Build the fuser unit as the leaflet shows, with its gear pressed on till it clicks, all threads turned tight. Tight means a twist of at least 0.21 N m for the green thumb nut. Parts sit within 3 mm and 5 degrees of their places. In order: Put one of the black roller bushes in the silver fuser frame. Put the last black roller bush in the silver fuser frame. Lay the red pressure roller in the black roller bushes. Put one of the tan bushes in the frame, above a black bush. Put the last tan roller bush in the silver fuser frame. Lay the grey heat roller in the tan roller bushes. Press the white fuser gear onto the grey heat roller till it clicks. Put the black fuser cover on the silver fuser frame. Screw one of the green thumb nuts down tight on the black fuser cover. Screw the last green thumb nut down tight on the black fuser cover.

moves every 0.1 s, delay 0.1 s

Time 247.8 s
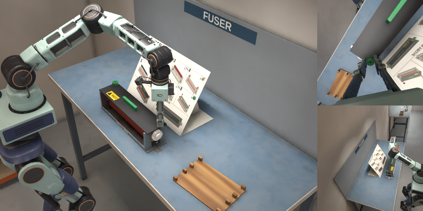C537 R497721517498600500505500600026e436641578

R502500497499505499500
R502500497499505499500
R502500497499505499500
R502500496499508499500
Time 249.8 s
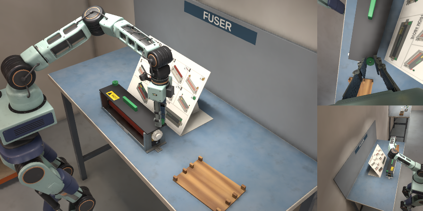C537 R497721517498600500542500591026e436643579

R502500496499524500500e502509503
R502500496499517500500
R502500495499506499500
hold
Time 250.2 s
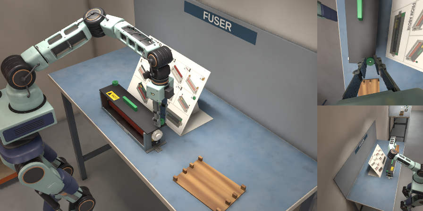C537 R497721517498600501560501580026e437645580

hold
R500500499500500500500
hold
hold
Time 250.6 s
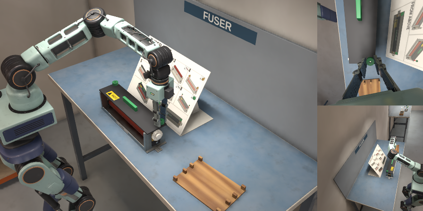C537 R497721517498600501561501579026e437645580

hold
R500500500
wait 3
R500500500500500500510
R500500500500500500509
hold
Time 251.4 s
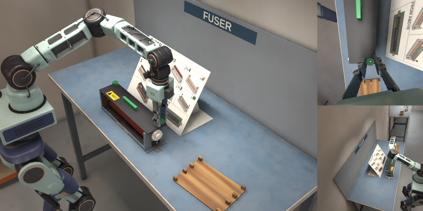C537 R497721517498600501561501579027e437645580

hold
hold
R501500499499486499500
R501500496499464499500
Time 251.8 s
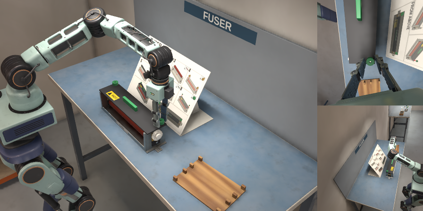C537 R497721517498600500559501581035e437645580

R501500497500450500500e499490494
R501500498500446500500
R500500500500446500500
R499500500500447500500e497488494
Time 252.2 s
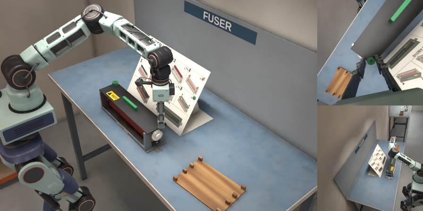C537 R497722516499600500489500599035e436641578

R500500499500460500500
R500500500500482500500
hold
R500500500
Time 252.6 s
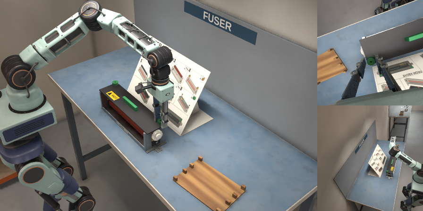C537 R497721516499600500446500584035e435637576

R500500500500500500483
R500500500500504500500
R500500500500511500500
R502500498499514500500
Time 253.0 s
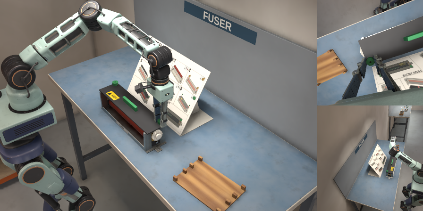C537 R497722517498600500449499586027e435637576

R502500498499514500500
R502500498500514499500
R502500498500514499500
R502500498499514500500e502507503
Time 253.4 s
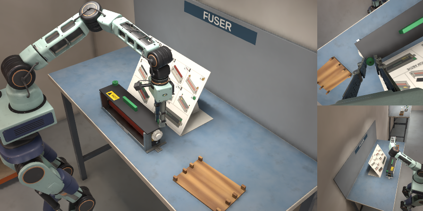C537 R497722517498600500468499595026e435638577

R502500498499513500500
R502500497499514499500
R502500497499514499500
R502500497499511499500
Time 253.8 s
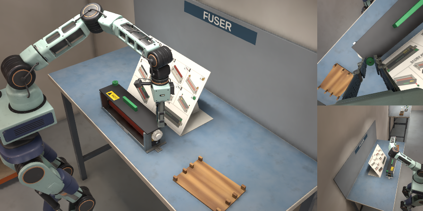C537 R497722517498600500488500599026e435640578

R502499497499508499500
R502499497499506499500
R502499497499505499500
R502499497499505499500
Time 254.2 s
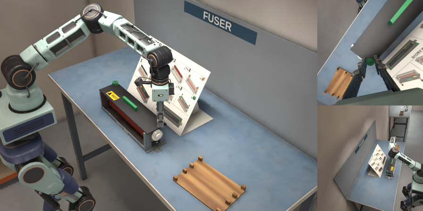C537 R497722517498600500499500600026e436640578

R502499497499505499500
R502499497499507499500
R502499497499511499500e502506502
R502500497499513499500
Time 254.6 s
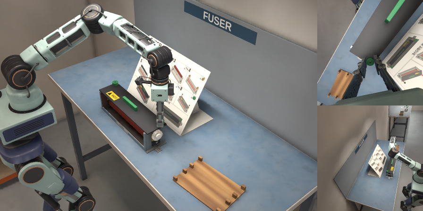C537 R497722517498600500508500600026e436641578

R502499497499513500500
R502499497499511500500
R502499496499508499500
R502500496499506499500
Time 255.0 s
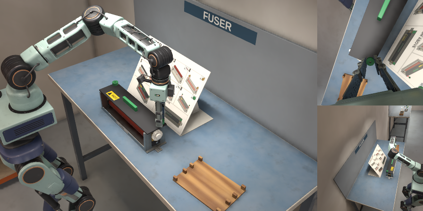C537 R497722517498600500525500597026e436643579

R502499496499505499500
R502499496499505499500
R502499496499505499500
R502499496499507499500
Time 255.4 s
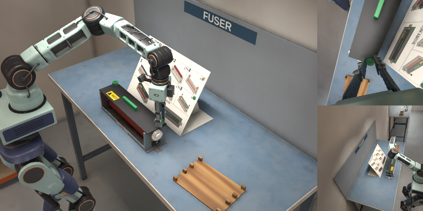C537 R497722517498600500531500595026e436643579

R502500496499511499500
R502500496499513499500
R502500496499514499500
R502499496498511499500
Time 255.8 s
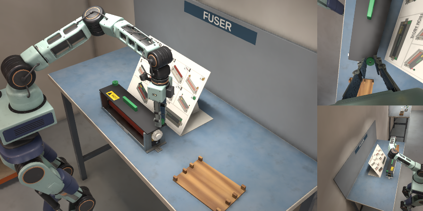C537 R497722517498600501546500589026e437643579

hold
hold
R500500499500500500500
hold
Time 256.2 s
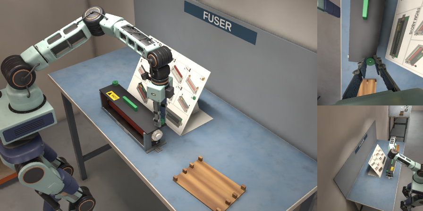C537 R497722517498600500551501586026e436644579

hold
hold
hold
R500500500
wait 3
R500500500500500500510
R500500500500500500509
hold
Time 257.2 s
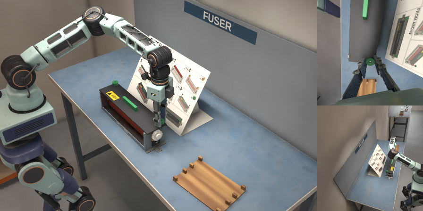C537 R497722517498600500551501586026e436644579

hold
R500500499499494500500
R501500498499473500500
R502500497500454500500e499491494
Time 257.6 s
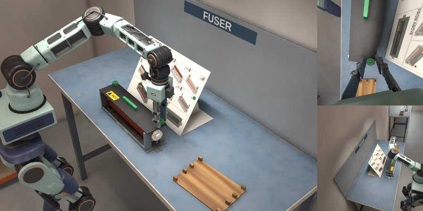C537 R497722517498600500548501588035e436643580

R501500497500447500500
R500500499500446500500
R499500500501447500500e496487493
R500500500501453500500
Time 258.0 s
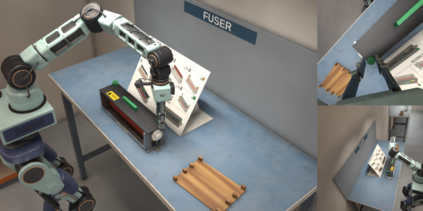C537 R497722516498600499475500597035e435638577

R500500500500473500500
hold
hold
hold
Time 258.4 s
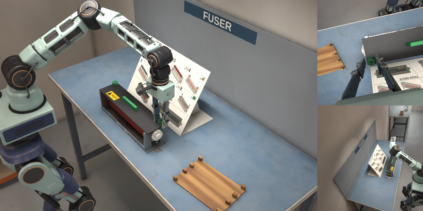C537 R497722516499600500436499577035e434635575

R500500500500507500483
R500500500500513500500
R500500500500514500500
R502500499499514500500
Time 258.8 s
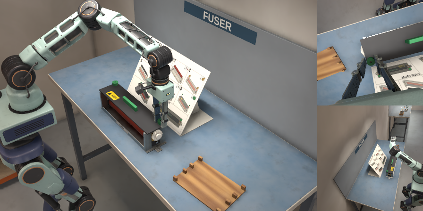C537 R497722517498600500444499583027e434636575

R502500499499514500500
R502500498500514499500
R502500498500513499500
R502500498499513499500e502505503
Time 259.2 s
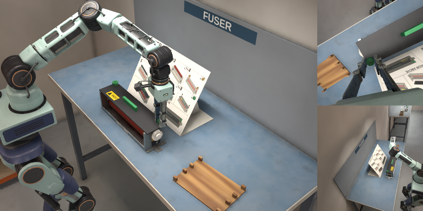C537 R496722517498600500462499592026e435637576

R503500498499513499500
R503500498499514500500
R503500498499514500500
R503500498499513499500
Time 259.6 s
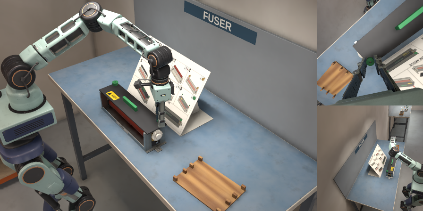C537 R496722517498600500481500598026e435638577

R503500497499513499500
R503500497499514499500e501506503
R503500497499514499500
R503500497499513499500
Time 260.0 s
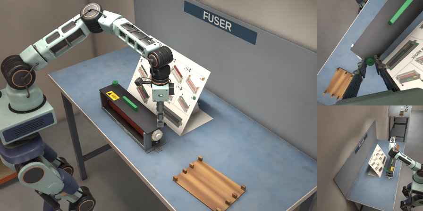C537 R496722517497600500500500600026e436640577

R503500497499510499500
R503500497499506499500
R503500497499505499500
R503500497499505499500
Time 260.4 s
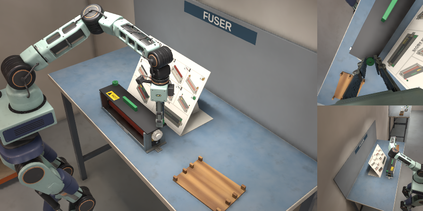C537 R496722517497600500515500599026e436641578

R503500497499505499500
R503500497499505499500
R503500497499508499500
R503500496499512499500
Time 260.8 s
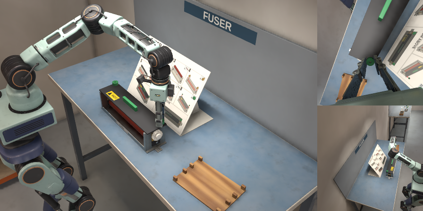C537 R496722517497600500522500598026e436641578

R503500496499513499500
R503500496498512499500e501506504
R502500496498508499500e501506504
hold
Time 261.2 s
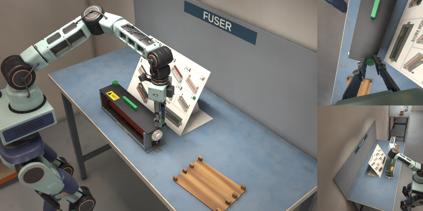C537 R496722517498600501538500592026e436643579

R502500496499501499500
hold
R502500496499503499500
R502500496499513499500
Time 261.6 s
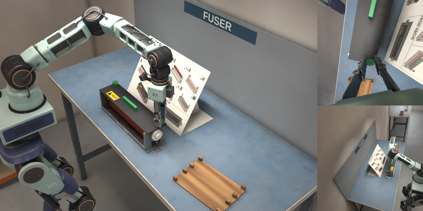C537 R497722517498600501541500591026e436643579

R502500496499522499500
R502500496499517499500
R502500496499507500500
hold
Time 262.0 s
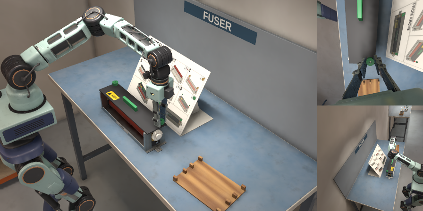C537 R497722517498600501560501580026e437644579

hold
R500500499500500500500
hold
hold
hold
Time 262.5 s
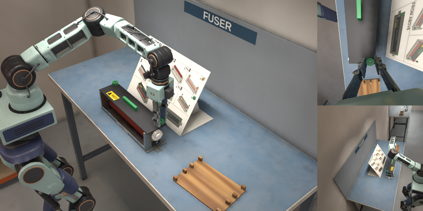C537 R497722517498600501561501580026e437644579

R500500500
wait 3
R500500500500500500510
R500500500500500500509
hold
hold
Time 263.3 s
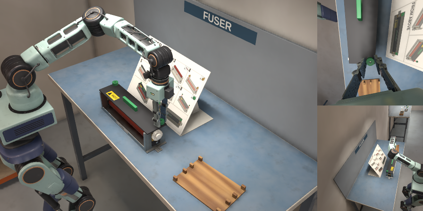C537 R497721517498600501561501580034e437644579

hold
R501500499499486499500
R502500497499464499500
R501500496500451500500e498490494
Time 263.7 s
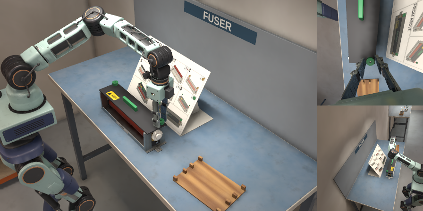C537 R497722517498600500553501585036e436643579

R500500497500446500500e498489494
R500500500500446500500
R500500501500446500500
R500500500500460500500
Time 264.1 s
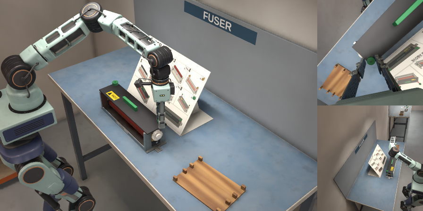C537 R497722516498600499478500598035e435638577

R500500499500483500500
hold
hold
hold
R500500500500501500483
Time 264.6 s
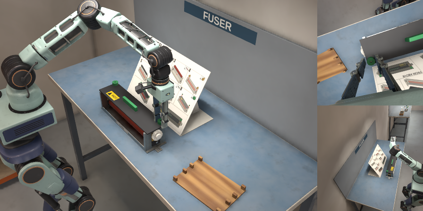C537 R497722516499600499445500583036e434635575

R500500500500507500500e502505502
R500500500500513500500
R501500500500514500500
R502500498500514500500
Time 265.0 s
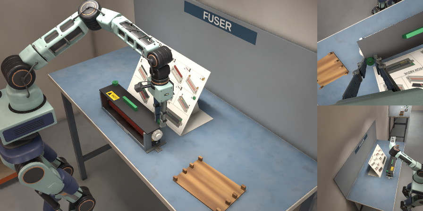C537 R497722517498600500456499590027e434636576

R502500498499513500500
R502500498499513499500
R502500498500510499500
R502500498499506499500
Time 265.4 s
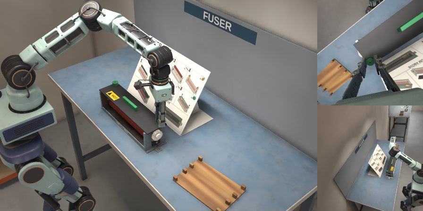C537 R497722517498600500473500596026e435637576

R502500498499505499500
R502500498500505499500
R502500498499505500500
R502500498499505500500
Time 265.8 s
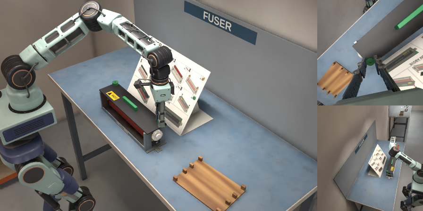C537 R497722517498600500480500598026e435637576

R502500498499508499500e502505502
R502500498499511499500
R502500497499510499500
R502500497499507499500
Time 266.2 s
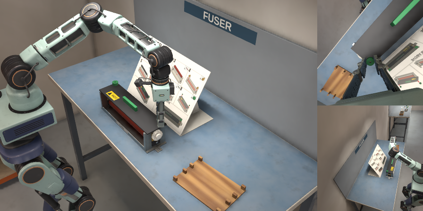C537 R497722517498600500493500600026e435639577

R502500497499505499500
R502500497499504499500
R502500497499505499500
R502500497499505499500
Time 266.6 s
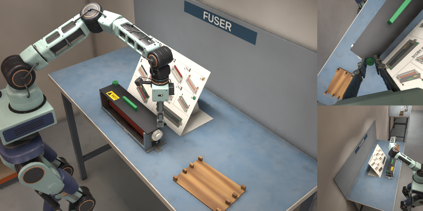C537 R497722517498600500500500600026e435639577

R502500497499505499500
R502500497499505499500
R502500497499505499500
R502500497499505499500
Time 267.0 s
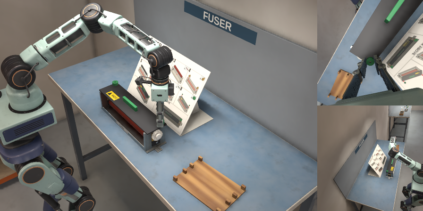C537 R497722517498600500507500600026e435640577

R502500497499504499500
R502500497499505499500
R502500497499509499500
R502500497499511499500
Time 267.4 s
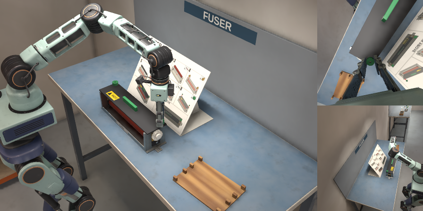C537 R497722517498600500515500599026e436640578

R502500497499509499500
R502500497499507499500
R502500497499505500500e501505502
R502500497499505500500
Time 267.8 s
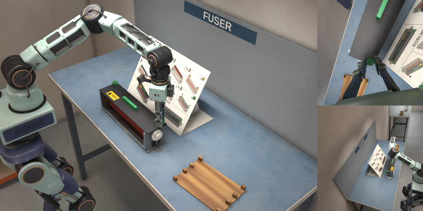C537 R497722517498600500527500596026e436641578

R502500497499505499500
R502500497499505499500
R502500497499508499500
R502500497499512499500
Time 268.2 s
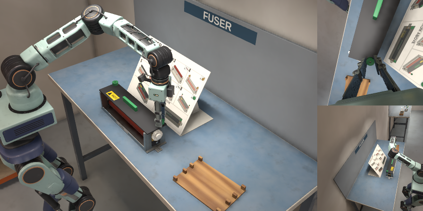C537 R497722517498600501534500594026e436642578

R502500496499514500500
R502500496499513500500
R502500496499508499500
hold
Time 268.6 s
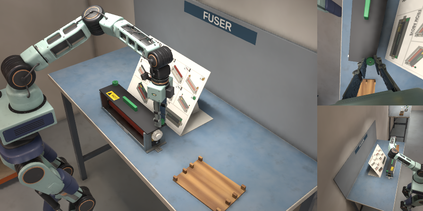C537 R497722517498600501550501587026e436643579

hold
hold
R500500499500500500500
hold
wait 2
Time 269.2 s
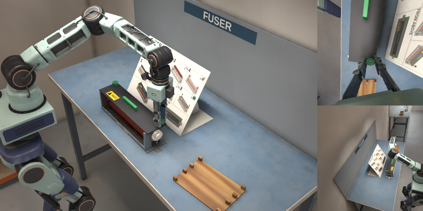C537 R497722517498600501551501586026e436642579

R500500500
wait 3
R500500500500500500510
R500500500500500500509
hold
hold
R500500500499495500500
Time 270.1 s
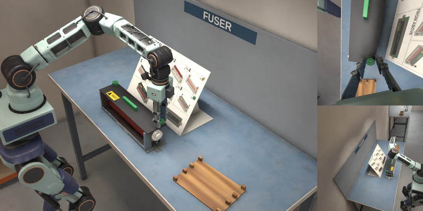C537 R497722517498600500551501586035e436642579

R501500498499475499500
R502500497500456499500
R501500497500447500500e498489493
R500500499500446500500
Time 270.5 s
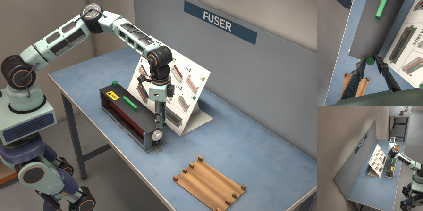C537 R497722517499600499518501598035e435639578

R500500500500446500500
R500500499500451500500e497489493
R500500500500471500500
R500500501500490500500
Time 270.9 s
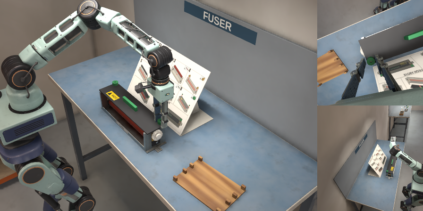C537 R497722516499600499442500582035e434634575

hold
hold
R500500500500507500483
R500500500500514500500
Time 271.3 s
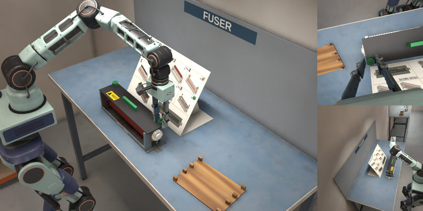C537 R497722516499600499435500576036e434634574

R501500500500515500500
R502500499500514500500
R502500499500513500500
R502500499499513500500
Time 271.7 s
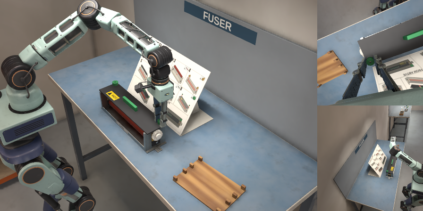C537 R497722517498600500452499588026e434635575

R502500498499513500500
R502500498499514499500
R502500498499514499500e502506504
R502500498499513499500
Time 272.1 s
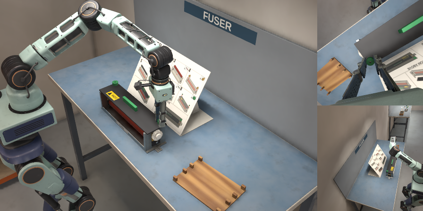C537 R497722517498600500470500595026e434636576

R502500498499513499500
R502500498499514499500
R502500498499514499500
R502500498499514499500
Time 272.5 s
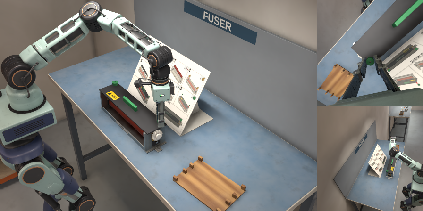C537 R497722517498600500490500599026e435638577

R502500498499513499500
R502500497499513500500
R502500497499509500500
R502500497499506499500
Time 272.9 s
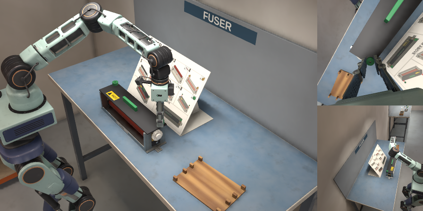C537 R497722517498600500509500600026e435639577

R502500497499505499500
R502500497499505499500
R502500497499505500500e501505503
R502500497499505500500
